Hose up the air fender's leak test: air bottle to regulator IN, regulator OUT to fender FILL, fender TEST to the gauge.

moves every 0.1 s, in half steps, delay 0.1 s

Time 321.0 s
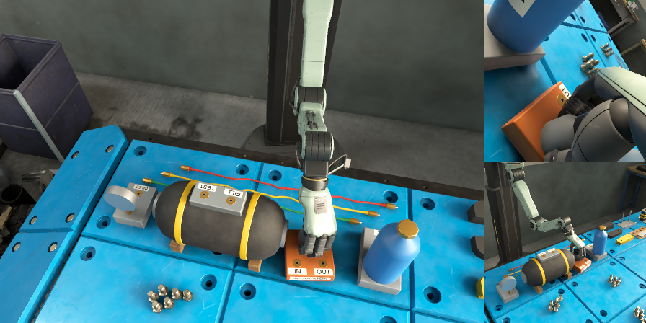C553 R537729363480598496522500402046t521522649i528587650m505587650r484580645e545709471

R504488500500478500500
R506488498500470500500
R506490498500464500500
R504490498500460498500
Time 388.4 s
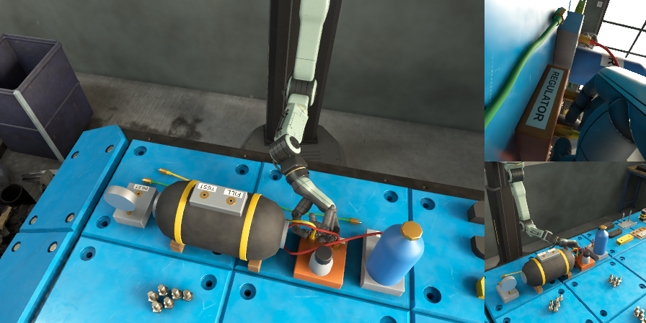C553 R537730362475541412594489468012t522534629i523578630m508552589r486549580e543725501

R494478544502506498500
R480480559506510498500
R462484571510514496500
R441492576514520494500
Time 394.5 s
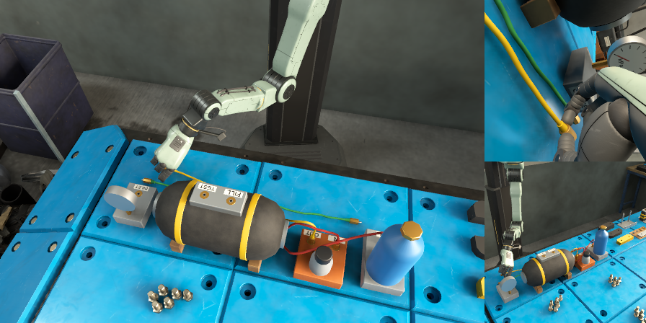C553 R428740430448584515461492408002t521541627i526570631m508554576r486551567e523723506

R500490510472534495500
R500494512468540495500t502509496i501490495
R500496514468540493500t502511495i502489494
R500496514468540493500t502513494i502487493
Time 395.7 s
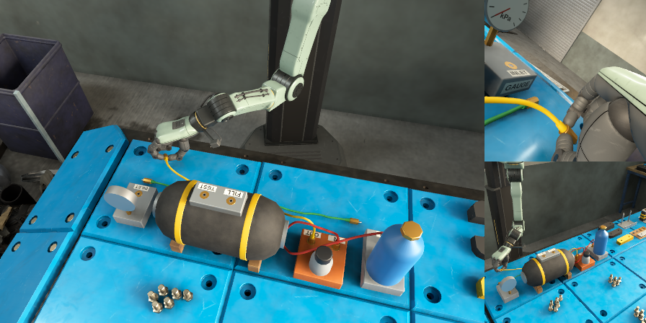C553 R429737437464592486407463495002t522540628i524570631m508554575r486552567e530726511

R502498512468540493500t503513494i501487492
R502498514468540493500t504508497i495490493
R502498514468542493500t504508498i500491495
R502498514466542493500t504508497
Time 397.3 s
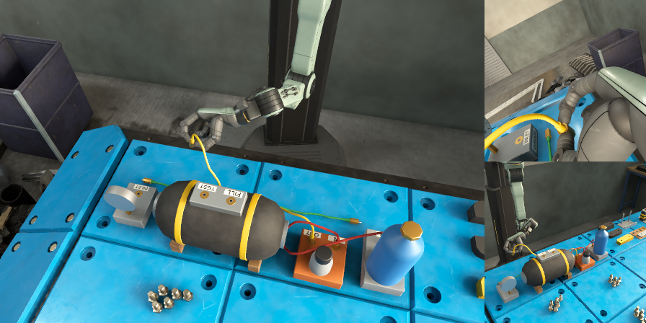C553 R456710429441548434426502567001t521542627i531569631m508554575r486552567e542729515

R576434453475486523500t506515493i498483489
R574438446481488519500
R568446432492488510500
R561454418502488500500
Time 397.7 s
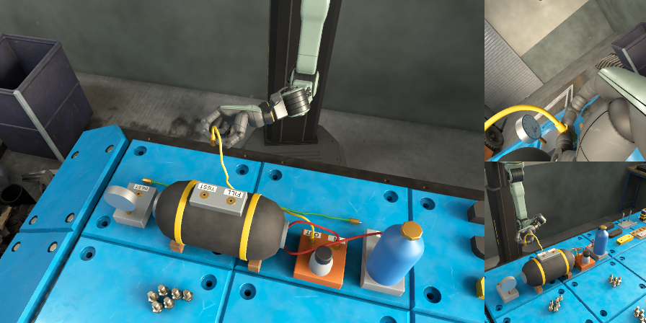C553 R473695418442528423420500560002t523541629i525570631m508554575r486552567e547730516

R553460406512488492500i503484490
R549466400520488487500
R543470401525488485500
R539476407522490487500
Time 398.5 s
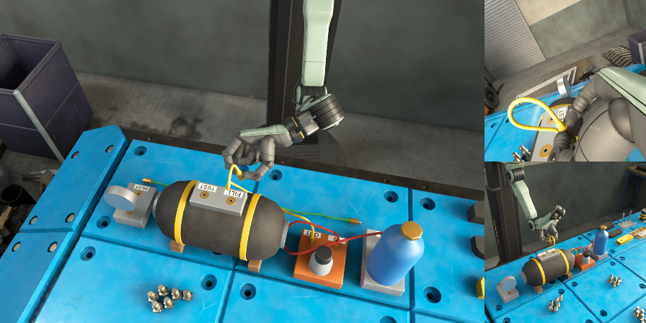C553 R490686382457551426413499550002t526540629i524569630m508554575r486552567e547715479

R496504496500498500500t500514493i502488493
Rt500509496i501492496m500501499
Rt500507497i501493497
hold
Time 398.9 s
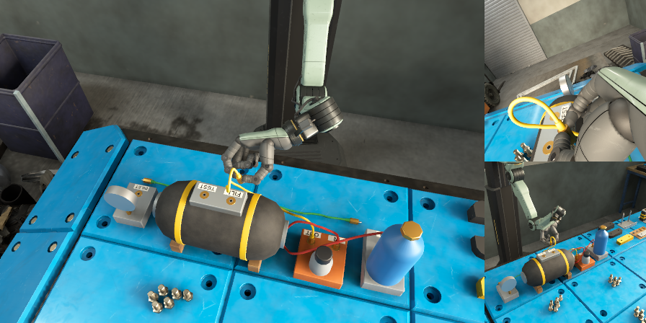C553 R490687381458551425413499549003t525540629i524570630m508554575r486552567e547714478

Rm500499501
hold
R492498506
R480498511
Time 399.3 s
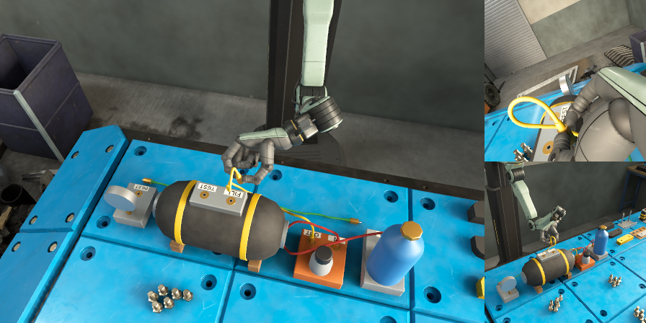C553 R490687381458551425413499549003t525540629i524570630m508554575r486552567e547714478

R465500517
R455500518t499508496
R454500512
R456502504
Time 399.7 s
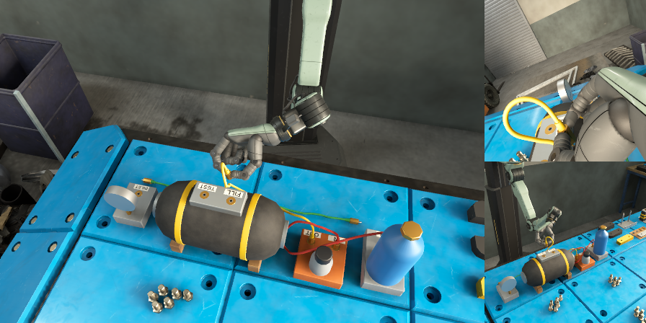C553 R482686384458551425413500549003t525540629i524570631m508554575r486552567e544715480

R466504491
R479504481
R489502482
R496502486
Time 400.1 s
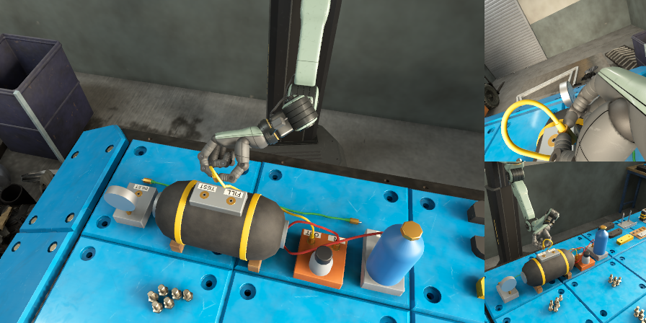C553 R475687382458551425413499549003t524540629i524570631m508554575r486552567e540714479

R500500492
hold
hold
hold
R506502496
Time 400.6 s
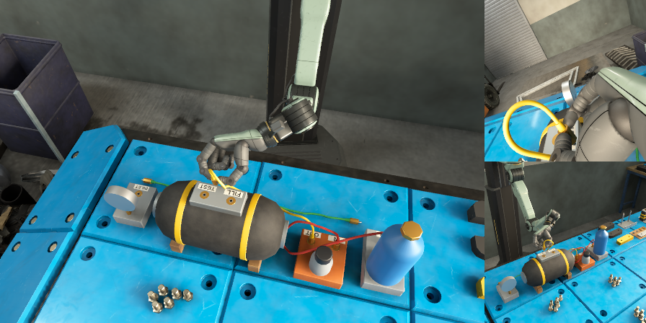C553 R475687380458551425413499549003t524540629i524570631m508554575r486552567e540714478

R516502493
R526502489
R534502487
R540500487t500509496i502491496
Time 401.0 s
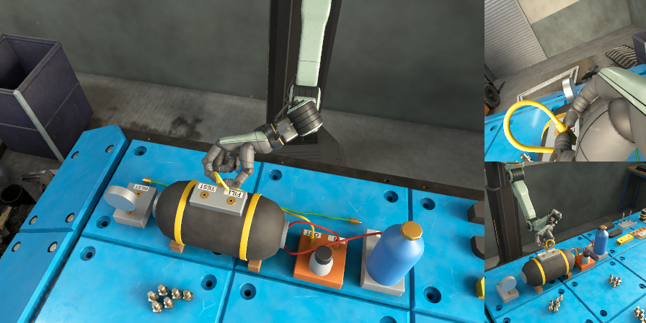C553 R479688379458551425413499549003t524540629i524570631m508554575r486552567e542713477

R542500489
R544500490
R542500489
R538500489
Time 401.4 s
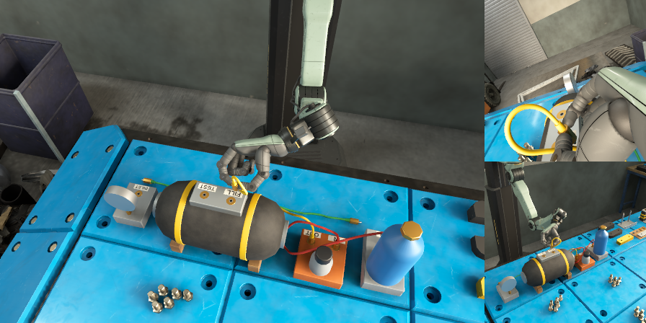C553 R489688376458551425413499549003t523540629i525570631m508554575r486552567e546713476

R532500487
R512500486500500498500
R490498488
R472496493
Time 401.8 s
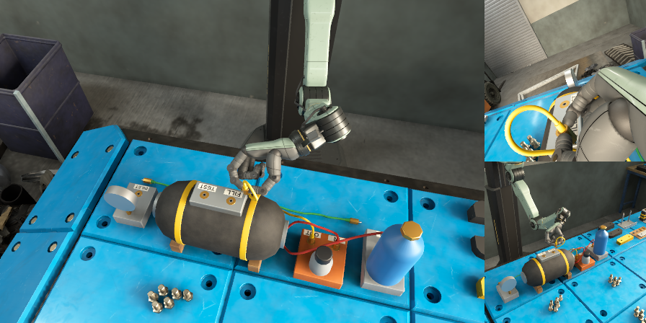C553 R493688373458551425413500549003t523540629i525570631m508554575r486552567e549712474

R464496497
R466498497
R474498497
R486498500
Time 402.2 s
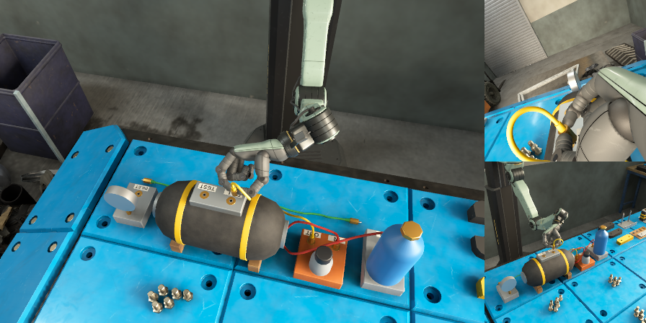C553 R486688372458552425413500549003t522540629i525570631m508554575r486552567e545711472

hold
hold
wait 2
R498502496496500502500
R498504492492500502500
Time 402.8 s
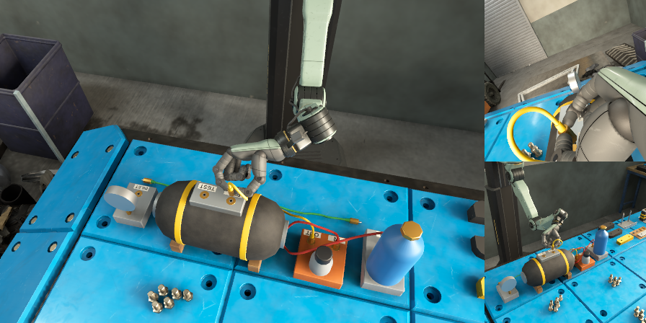C553 R485687372458552425413500549003t522540629i525570631m508554575r486552567e545710472

R496506488492500502500
R496508488492500502500
R498510494494500502500
R498508498
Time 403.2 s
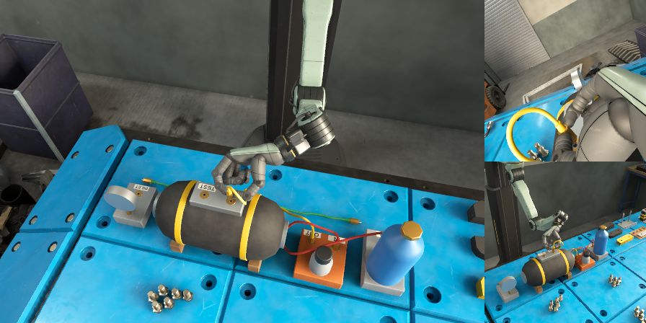C553 R484688370457546422413502549003t522540629i525570631m508554575r486552567e545711473

R500506500
R500506500
R500506500t500510496i501490495
Rt501511495i502488494r500500501
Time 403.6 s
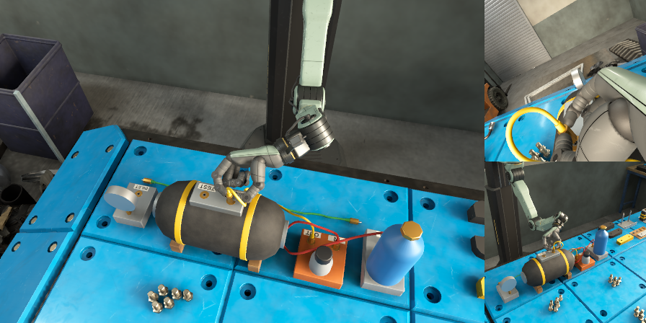C553 R484689370457545422413502549002t523540629i525570631m508554575r486552567e545712474

Rt501513494i502487493
Rt502515493i503485492
Rt502517492i503484491
Ri502483490
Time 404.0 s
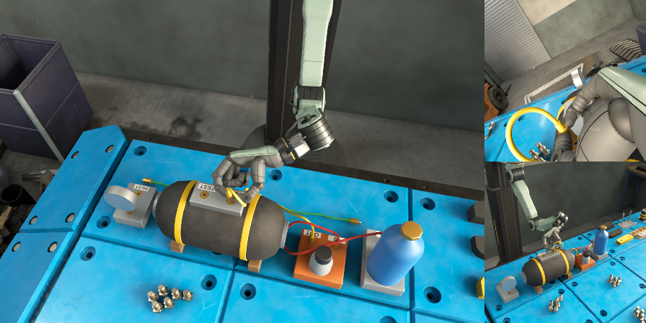C553 R484689370457545422413502549002t523540629i525570631m508554575r486552568e545712474

R500502502t501515493i497486492
R500500502502500498500t503511495i492491494r500500499
R504506502506500496500t504508497i497490494
R506510500506500496500i503488493
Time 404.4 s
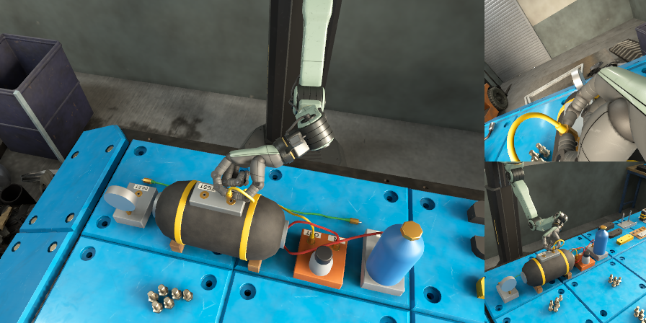C553 R484689370457546422413502549001t520542628i524571632m508554575r486552567e544711474

R504508500504500498500t503510496i503487493
R506506500504500498500
R504502502504500496500
R502502502504500496500t501510496
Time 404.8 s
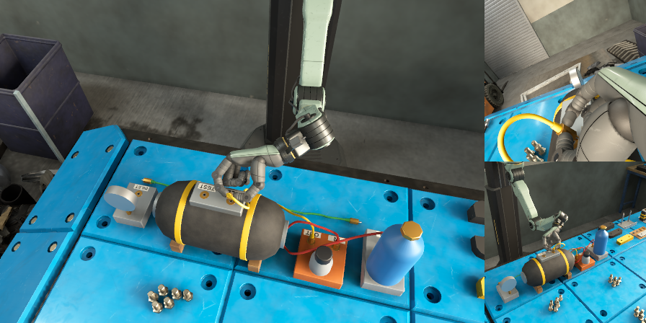C553 R485690370458549424413501549001t522541628i525570632m508554575r486552567e545711473

hold
hold
hold
R502500502t501511495i501487492r500500501
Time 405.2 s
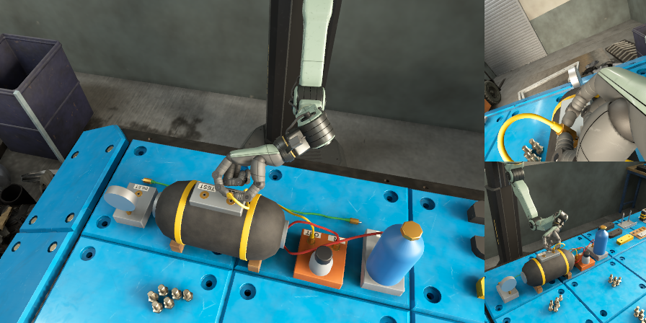C553 R485690370459551425413502549001t522541628i525570632m508554575r486552567e544710472

R502498502t502516493i502483490
R502498502t503516492i503482489
R502496506498502502500t503515493i504484490
R504494510490504508500t502510495i502488493r500500499
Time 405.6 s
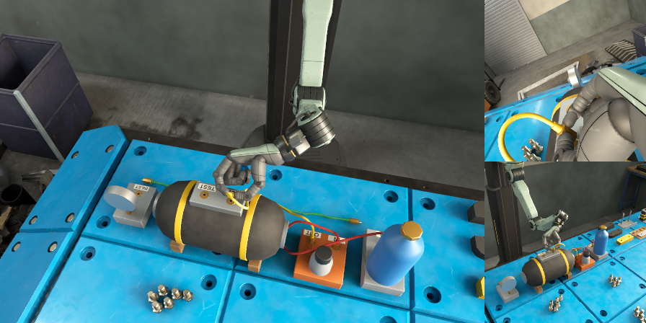C553 R485690371459551425413502549002t521541629i524570632m508554575r486552568e544711473

R506494512482506511500t501507497i499490495
R508498512476506513500t502509496i494491495
R508500510474508513500t502508496i500491495
R506504510474508513500
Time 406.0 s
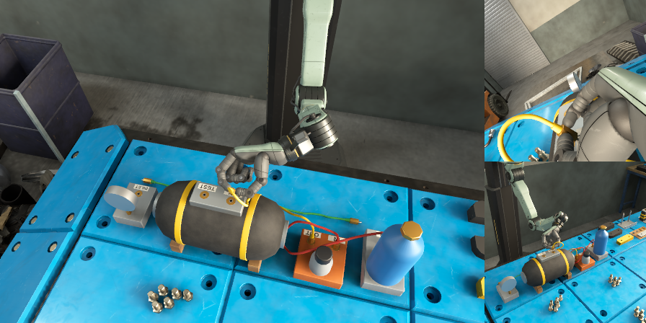C553 R486688373453539421415502552002t521541629i524570632m508554575r486552567e546714477

R506504508473508515500r500500501
R506506508473508515500
R506506508475508515500
R504504506480508511500
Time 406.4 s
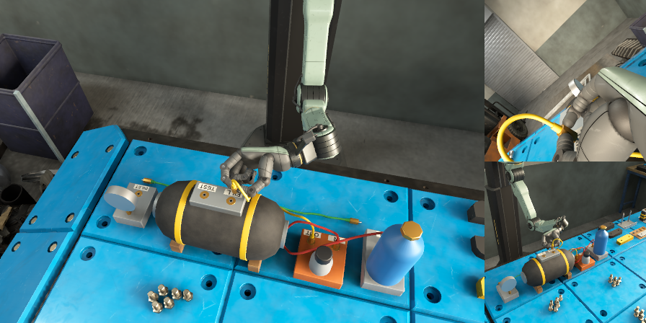C553 R487688375445517418418504557002t521541629i524570632m508554575r486552567e548718483

R504502504484504507500
R502502502492502504500
hold
hold
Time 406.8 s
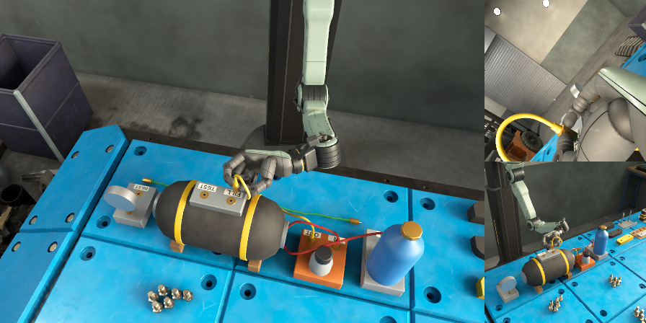C553 R487688376441503419420505559002t521541629i524570632m508554575r486552568e549719485

hold
R498500496
R496500492
R496504494
R498506500
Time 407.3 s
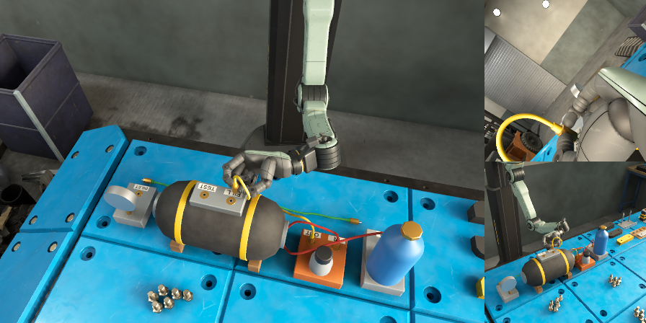C553 R487688375441503420420505559002t521541629i524570632m508554575r486552568e549718484

R502504502502500498500
R502504502504500498500t502511496i502490495
R502504502504500498500t501512495i502488494
R502504502504500496500t502514494i503487493
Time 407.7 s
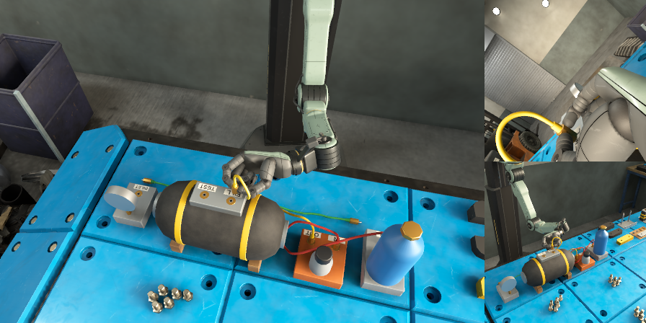C553 R487689375441505420420505559002t522540629i524570632m508554575r486552568e549718484

R504502502510500492500t502516492i503485491
R502502502514500488500t502517491i503484490
R500502500516500489500t502518491i503483490
R502502500516500489500
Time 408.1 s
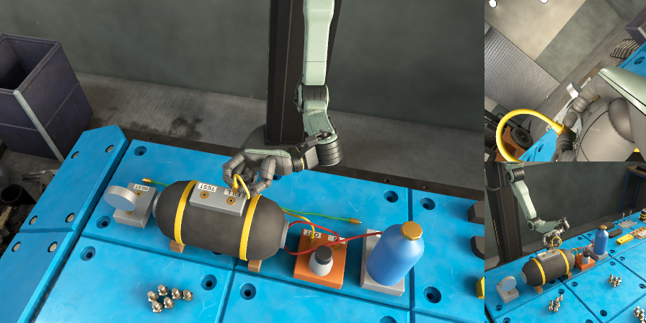C553 R487689376441513420420505560002t522541629i524570632m508554575r486552568e549717483

R502502500510500492500
hold
hold
R500500502
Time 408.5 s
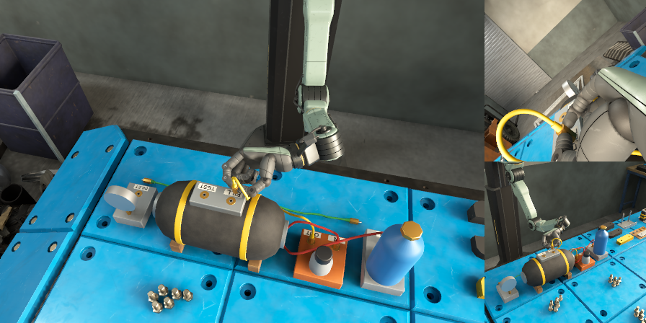C553 R487689376442522421420505560002t522541629i524570632m508554575r486552568e549716480

R500496500502498500500
R498490500510494502500
R494486500520490507500t502513493i503487492r500500499
R490490500530482511500t501509495i502491495m500501499
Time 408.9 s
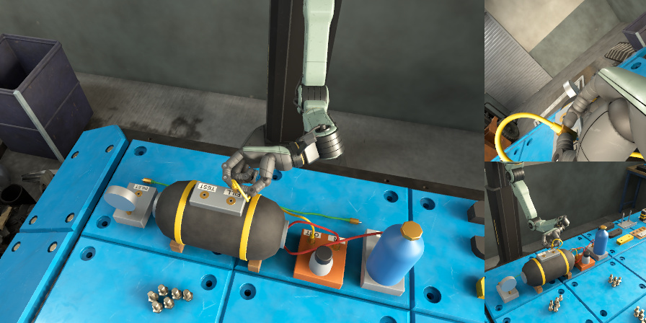C553 R487688376444525421419502559001t521541629i524570632m508554575r486552568e549716481

R488492500538478511500
R486494502542476513500t501508496
R486494500543474516500m500500501
R486496500544474514500
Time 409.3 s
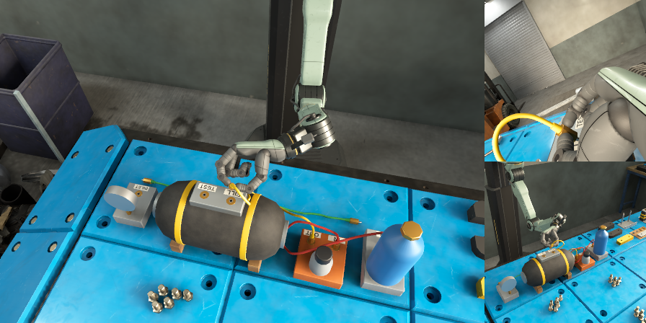C553 R485687376453542422412481543002t521541629i525570632m508555575r486552567e546717483

R486494498544474514500r500500501
R484494497543474516500
R484496497543474516500t502510495
R484496497544474514500t501509496
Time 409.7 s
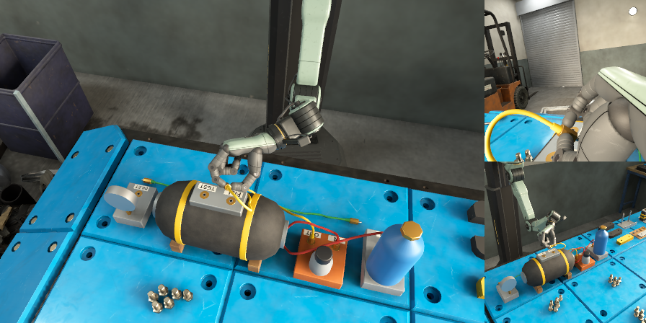C553 R482687375462562431409461515002t521541629i525570632m508555576r486552567e542717482

R484494497544474514500
R484494497543474516500
R484496497545474516500
R484498495546474514500
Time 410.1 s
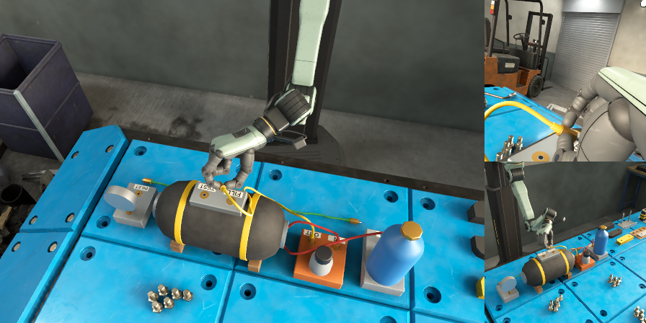C553 R479687376466579448415451482002t521541629i525570632m508555576r486552568e538714478

R484498495544474514500
R486498496544474514500
R486498498543476516500
R484500497543476516500t501510495
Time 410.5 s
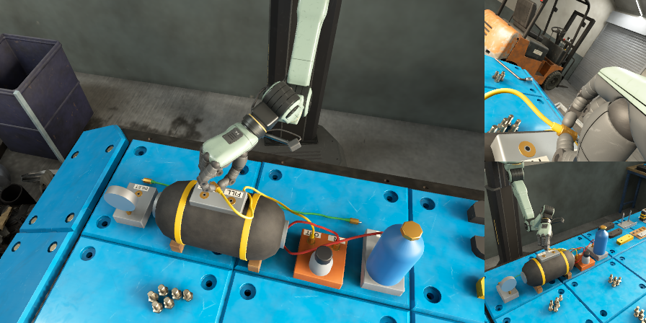C553 R475687375465589471426455449002t521541629i524570632m508555576r486552568e533708472

R486502496544474514500t501509496
R486504496544474514500t501510495
R486506496544474514500
R486506496544474514500t501509496
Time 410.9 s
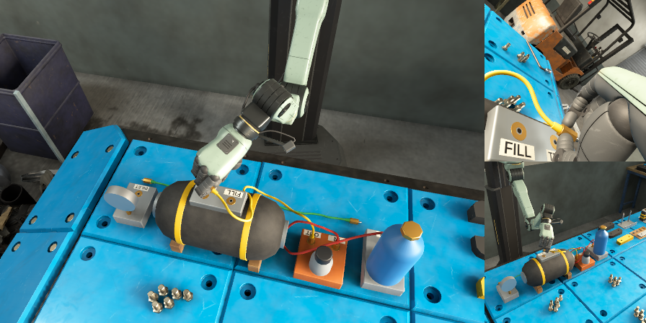C553 R472688376458591494443469424002t521541629i524570632m508555576r486552568e529702465

R488504498542476513500t501510495
R490508500534480511500t502511494i502489494
R492510498526484509500t501509496i501491496
R496512500514492504500
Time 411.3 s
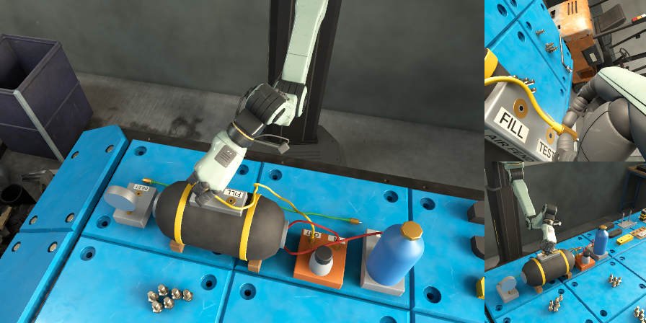C553 R468689376449585513460491409002t521541629i525570632m508555576r486552568e527696460

R500512500504498502500
R500512500
R500508500
hold
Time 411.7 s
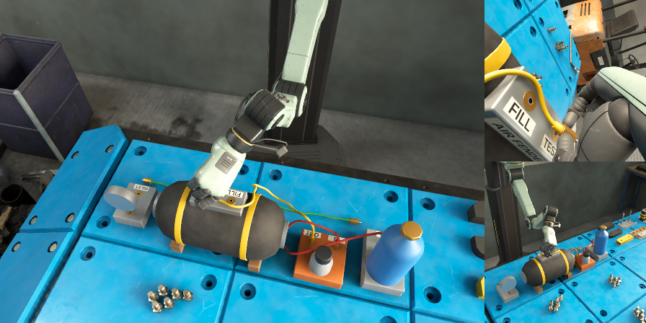C553 R468691376447583517464496407002t521541629i524570633m508555576r486552568e527695460

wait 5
Rt502510495i502490495
Rt502511494i502489494
Rt502512494i502488493
R498502500502510500500t502511494i502489494
